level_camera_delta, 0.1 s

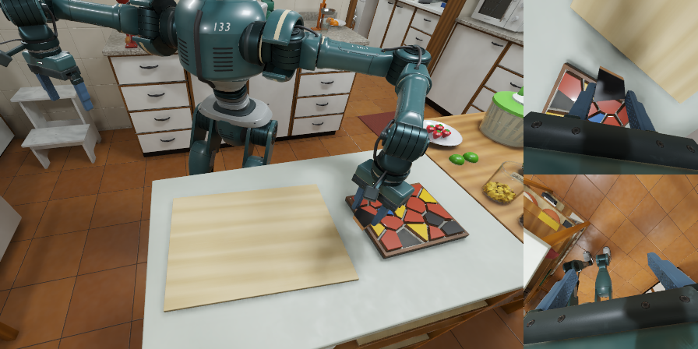R -495 360 636, 0 100 0, -93 0 37, 110. L 271 482 383, -1 100 0, -58 -1 81, 47. Base. Camera 1441, 3 69 72, 100 -5 0

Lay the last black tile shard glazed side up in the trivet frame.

R500499500 L562502488500521500497 B500500500
